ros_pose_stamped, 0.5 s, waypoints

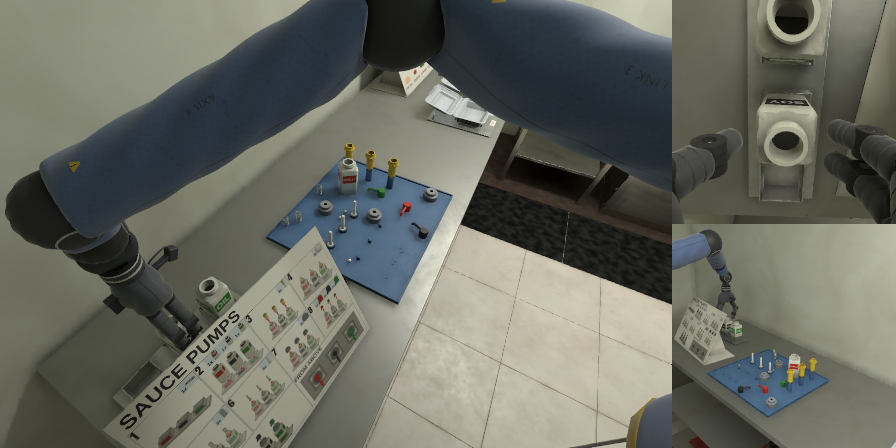R 906 92 129, -1 1 -100, -100 0 1, 72, tips 0 -48 177, 15 46 178, -15 47 178. Base. Camera 479 161 729, 35 -58 -74, -85 -52 1
pose: {position: {x: 0.9055, y: 0.0920, z: 0.1288}, orientation: {x: 0.706, y: -0.708, z: -0.005, w: 0.001}}
gripper: {position: 0.0717}
thumb: {thumb_x: 0.0000, thumb_y: -0.0477, thumb_z: 0.1768}
index: {index_x: 0.0152, index_y: 0.0464, index_z: 0.1782}
middle: {middle_x: -0.0152, middle_y: 0.0467, middle_z: 0.1780}
base: {forward: 0.0000, left: 0.0000, turn_left: 0.000}

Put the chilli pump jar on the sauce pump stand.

pose: {position: {x: 0.9027, y: 0.0199, z: 0.1588}, orientation: {x: 0.708, y: -0.707, z: -0.006, w: 0.007}}
gripper: {position: 0.0725}
thumb: {thumb_x: 0.0000, thumb_y: -0.0471, thumb_z: 0.1764}
index: {index_x: 0.0152, index_y: 0.0470, index_z: 0.1779}
middle: {middle_x: -0.0152, middle_y: 0.0473, middle_z: 0.1777}
base: {forward: 0.0000, left: -0.0001, turn_left: -0.001}
